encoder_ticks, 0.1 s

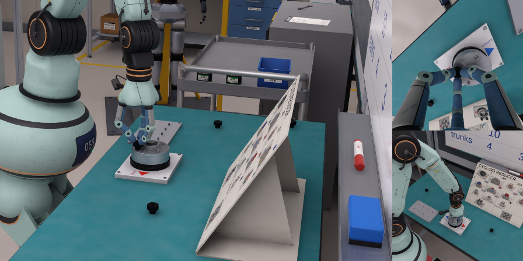R joints 34 10 137 12 26 -69, 250 -177 86, 1 0 -100, 91 42 1, 11, tips 0 -13 144, 12 7 145, -12 7 145. Torso joints 262. Base. Camera 662 -1606 656, -17 92 -34, 98 20 5
2431,2160,3610,2180,2344,1265,11,0,-13,144,12,7,145,-12,7,145,262,0,0,2048

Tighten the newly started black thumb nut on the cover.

2428,2165,3614,2179,2333,1592,0,0,0,137,-7,-4,132,7,-4,132,262,0,0,2048
